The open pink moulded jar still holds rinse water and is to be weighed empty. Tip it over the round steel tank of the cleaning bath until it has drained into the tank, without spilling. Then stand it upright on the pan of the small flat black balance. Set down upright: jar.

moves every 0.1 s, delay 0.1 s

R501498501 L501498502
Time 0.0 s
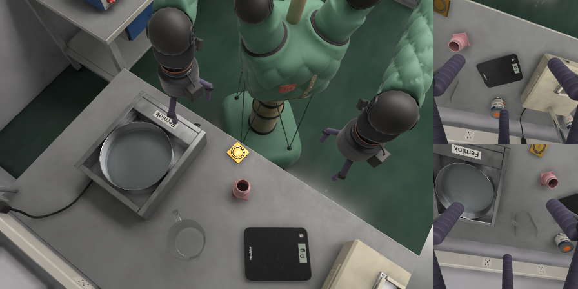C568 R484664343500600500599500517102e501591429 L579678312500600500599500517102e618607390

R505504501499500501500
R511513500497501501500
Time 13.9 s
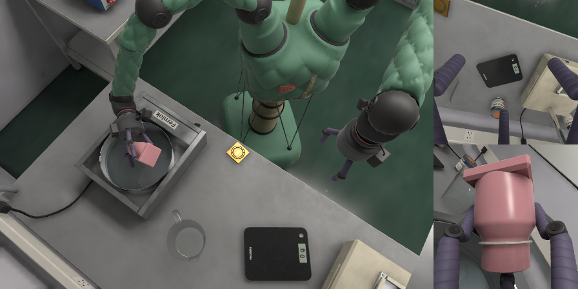C568 R444724327535495407483401499067e464654409 L579678312500600500599500517102e618608390

R506508501507493513500
R506508501508491516500
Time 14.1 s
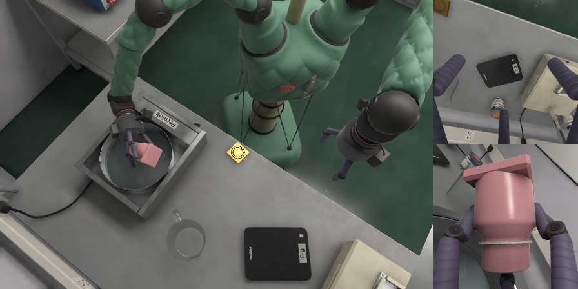C568 R445726327538499408489401496067e464653409 L579678312500600500599500517102e618608390

R506506502508489517500
R507505502507488517500
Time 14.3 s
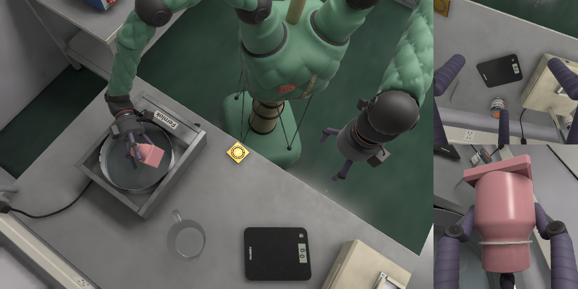C568 R446727327542507410498400491067e464652409 L579678312500600500599500517102e618608390

R507504503506487517500
R508504503506486517500
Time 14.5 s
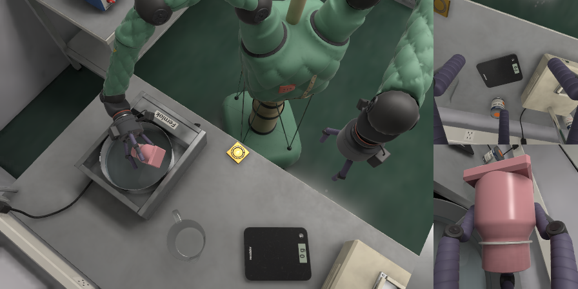C568 R447729327547516414509401487067e464650409 L579678312500600500599500517102e618608390

R509502503505486518500
R511502501504486517500
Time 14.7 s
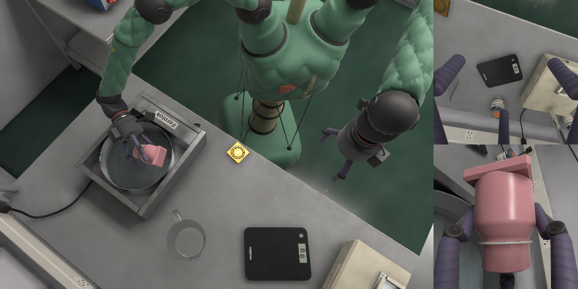C568 R448730327552525418521403484067e465648408 L579678312500600500599500517102e618608390

R516500497503486517500
R521499493503486517500
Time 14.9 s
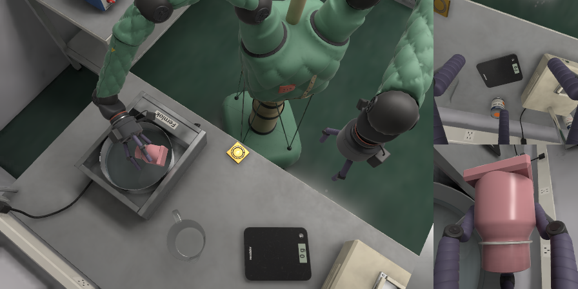C568 R450731328556533424532407484067e466646407 L579678312500600500599500517102e618608390

R527497488502487518500
R533495485501487518500
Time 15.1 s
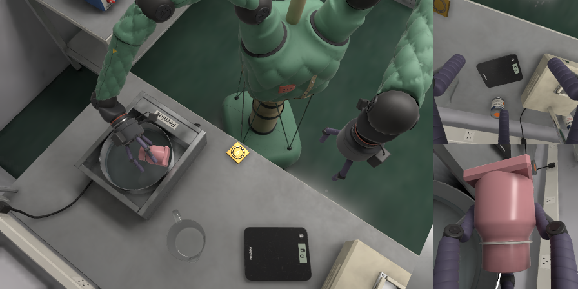C568 R453731326559540430543411485067e467644406 L579678312500600500599500517102e618608390

R538495481500486518500
R541495478500486518500e522487487
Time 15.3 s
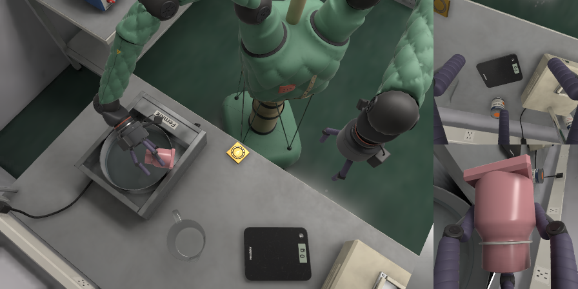C568 R458731323559547435554417489067e471640404 L579678312500600500599500517102e618608390

R542496476499486518500e524489488
R543496475498487517500
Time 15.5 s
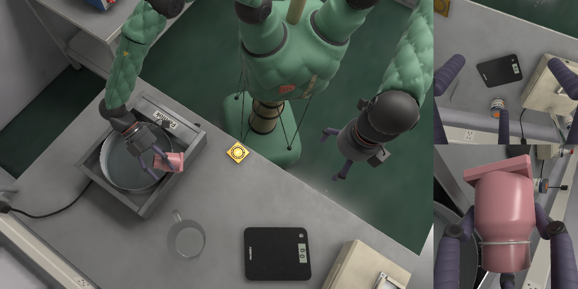C568 R465730319559554440564423494067e474637402 L579678312500600500599500517102e618608390

R543497475497487517500
R542498475496487517500
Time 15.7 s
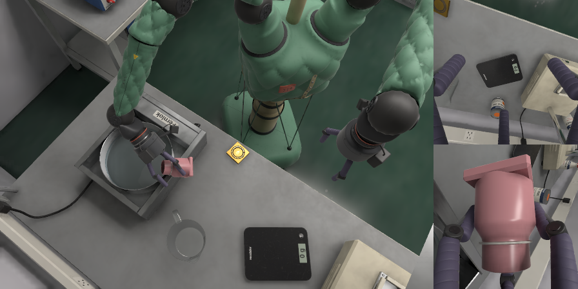C568 R473730314558560444572431500067e479635400 L579678312500600500599500517102e618607390

R542500475496486517500
R541502475495486517500
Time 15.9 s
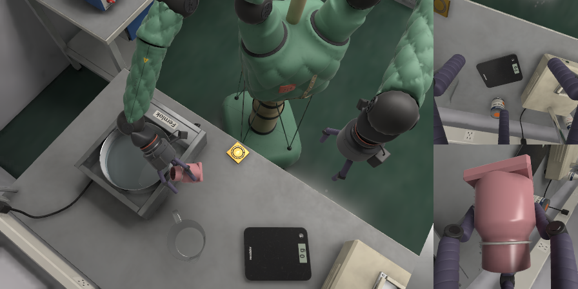C568 R480730310555565448579439508067e483633398 L579678312500600500599500517102e618607390

R541504475494486517500
R540506475493487516500
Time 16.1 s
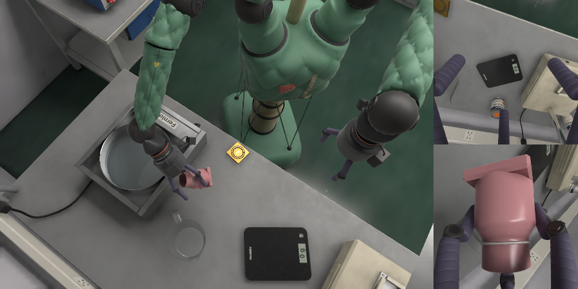C568 R487731305553569451584448516067e486632395 L579678312500600500599500517102e618607390

R540507474493487516500
R539507474492487516500
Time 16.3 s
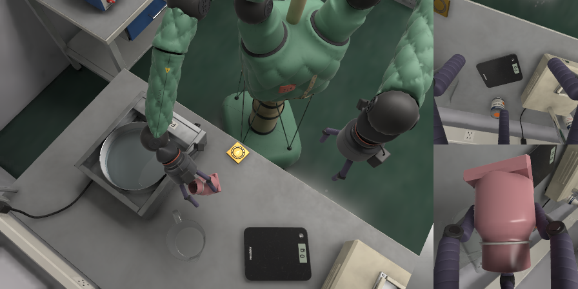C568 R494732300550573453587457525067e489632393 L579678312500600500599500517102e618607390

R539508473491487516500
R539509473491487515500e520513482
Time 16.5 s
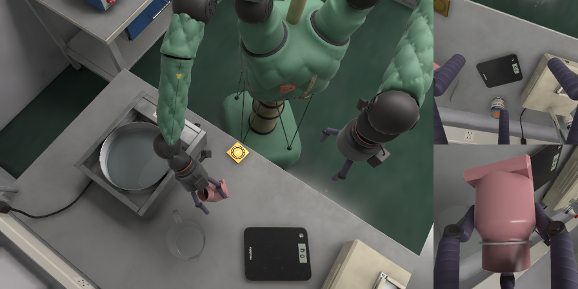C568 R501734295546576453588467534067e492633389 L579678312500600500599500517102e618607390

R538509472490487515500e520515481
R538510472489486514500
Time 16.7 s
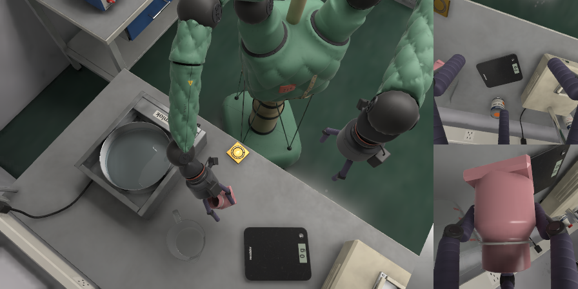C568 R508736290543577453588478543067e495634386 L579678312500600500599500517102e618607390

R538511472489486514500
R539512472488486513500
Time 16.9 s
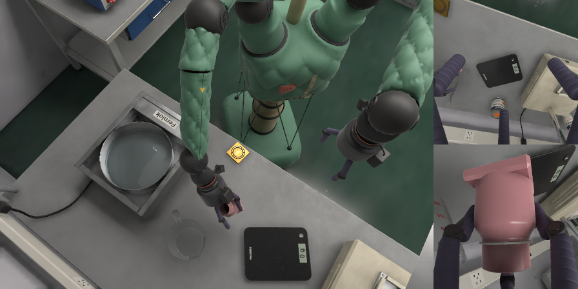C568 R514738284540578452585489551067e499637383 L579678312500600500599500517102e618607390

R539512470487487513500
R539512469487488512500
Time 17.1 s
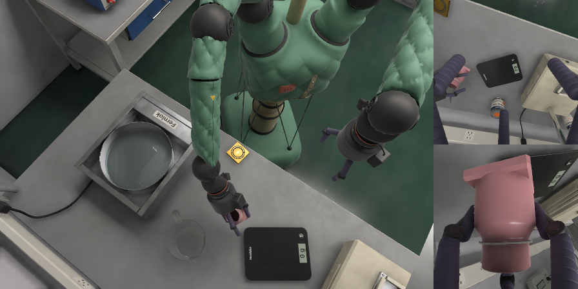C568 R521740279537578450580499559067e502639379 L579678312500600500599500517102e618607390

R540513467486489512500
R542513466486489512500
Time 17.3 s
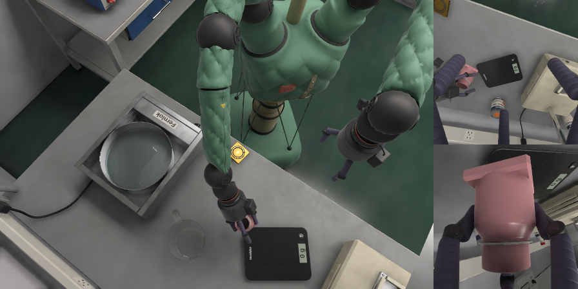C568 R528743273536577447575510565067e506643376 L579678312500600500599500517102e618607390

R542513467487491510500e528534482
R540512468489493508500
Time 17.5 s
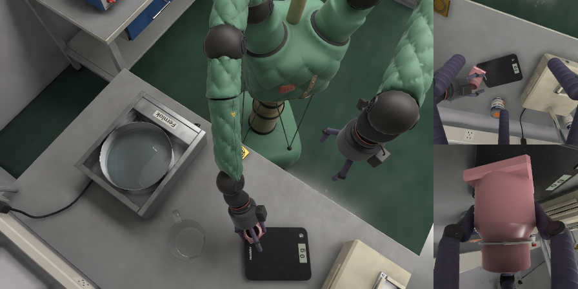C568 R535746267534575443569521569067e510648372 L579678312500600500599500517102e618607390

R536512472491495505500
R530512477494497503500
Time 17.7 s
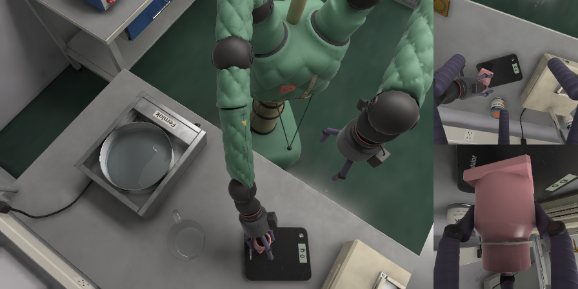C568 R543748260533573440564530571067e515653369 L579678312500600500599500517102e618607390

R522514484497498502500
R514516491
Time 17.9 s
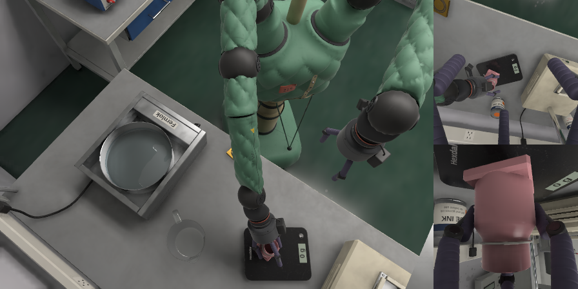C568 R548751256532571438562534571067e519658366 L579678312500600500599500517102e618607390

R506515496
R502512500
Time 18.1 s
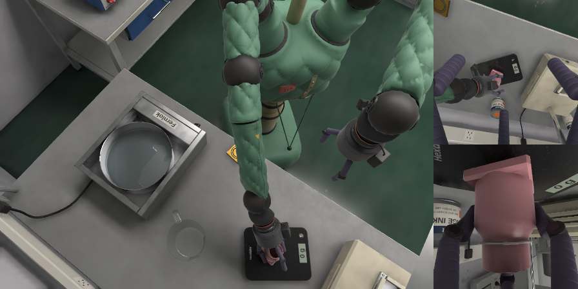C568 R551754253532571437560536571067e521661363 L579678312500600500599500517102e618607391

R500507501
R500505502
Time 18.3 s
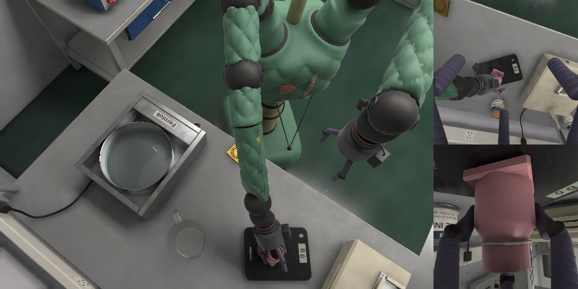C568 R552757253532571437561536571067e521663363 L579678312500600500599500517102e618607391

hold
R500500502
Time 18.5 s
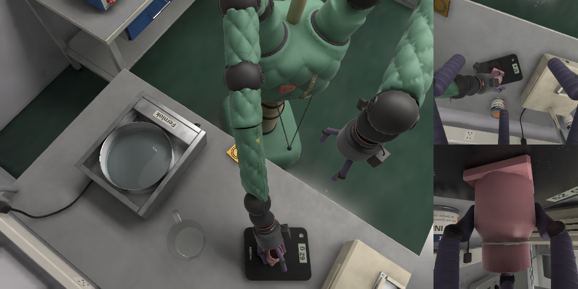C568 R552758253532571437561536571067e522664363 L579678312500600500599500517102e618607391

hold
hold
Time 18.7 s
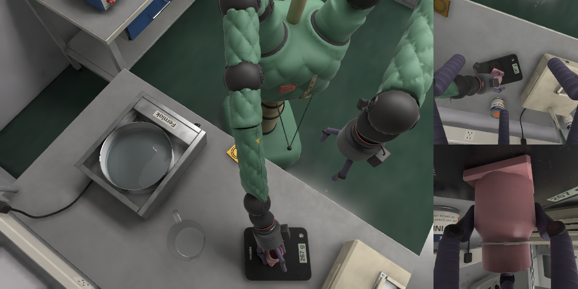C568 R552758253532571437561535571067e521665362 L579678312500600500599500517102e618607390

hold
hold
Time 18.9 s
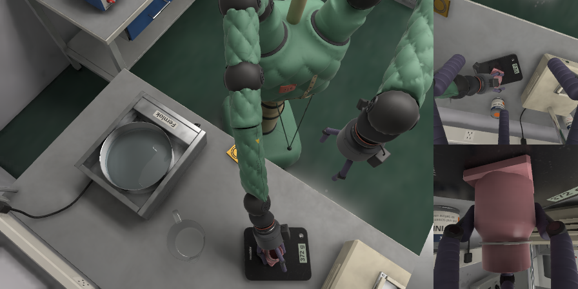C568 R552758253532571437561535571067e521664363 L579678312500600500599500517102e618607390

hold
hold
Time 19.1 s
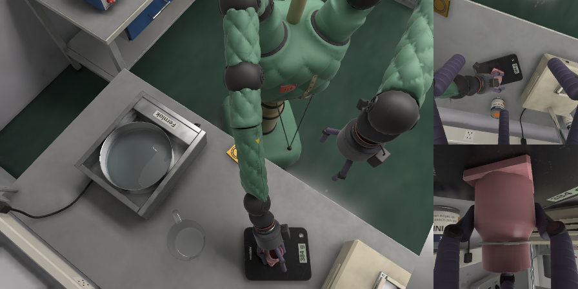C568 R552758253532571437561535571067e521664363 L579678312500600500599500517102e618607390

hold
hold
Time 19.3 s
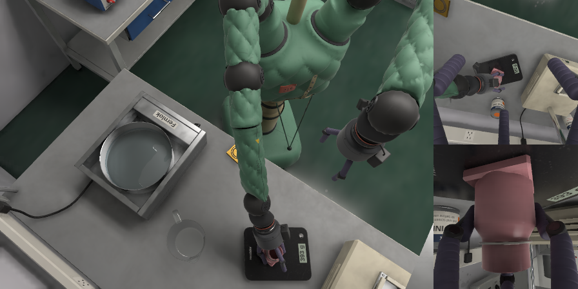C568 R552758253532571437561535571067e521664363 L579678312500600500599500517102e618607390

hold
hold
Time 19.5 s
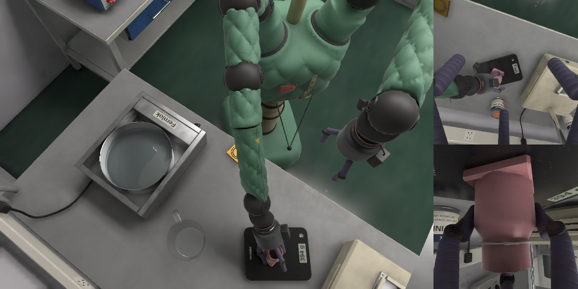C568 R552758253532571437561535571067e521664363 L579678312500600500599500517102e618607390

hold
hold
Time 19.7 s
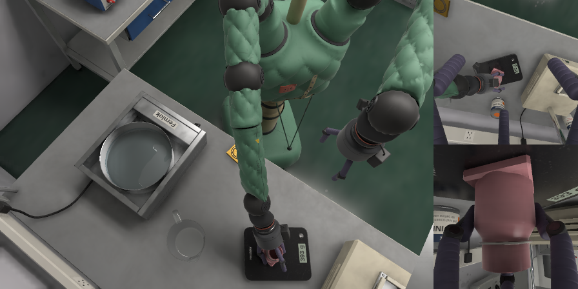C568 R552758253532571437561535571067e521664363 L579678312500600500599500517102e618607390

hold
hold
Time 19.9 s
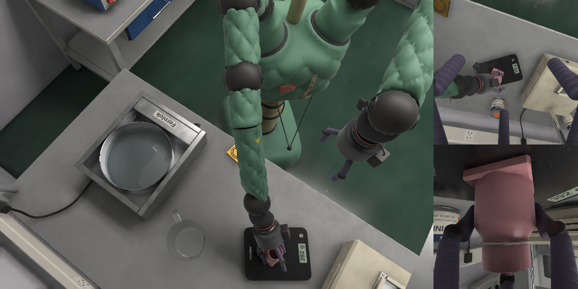C568 R552758253532571437561535571067e521664363 L579678312500600500599500517102e618607390

hold
hold
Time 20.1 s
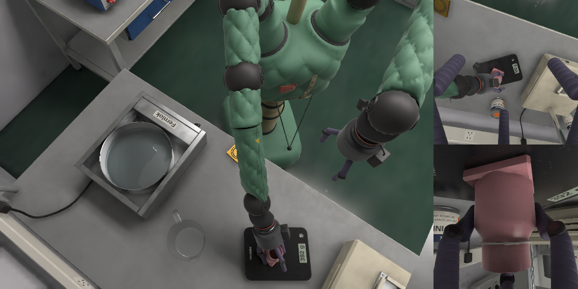C568 R552758253532571437561535571067e521664363 L579678312500600500599500517102e618607390

hold
hold
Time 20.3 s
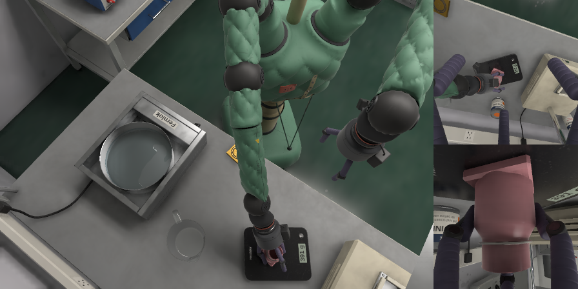C568 R552758253532571437561535571067e521664363 L579678312500600500599500517102e618607390

hold
hold
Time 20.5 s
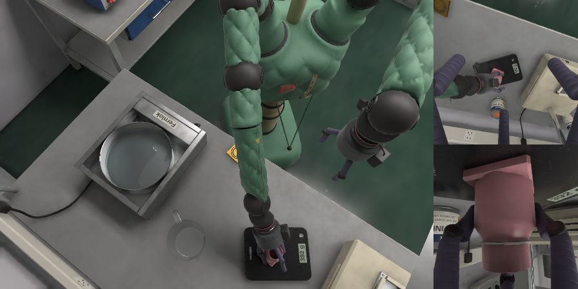C568 R552758253532571437561535571067e521664363 L579678312500600500599500517102e618607390

hold
hold
